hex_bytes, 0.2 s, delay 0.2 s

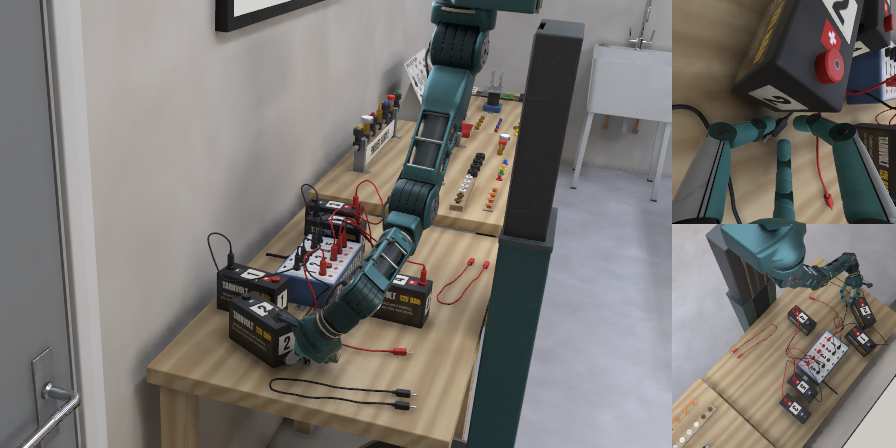R -2 857 1348, -16 73 67, 76 -35 56, 26, tips 0 -21 152, 19 11 153, -19 11 153. Base. Camera 888, 3 39 92, 100 -6 0

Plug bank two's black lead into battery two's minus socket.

7FA7F1812800800800D2A800800800800800800800800800800800800
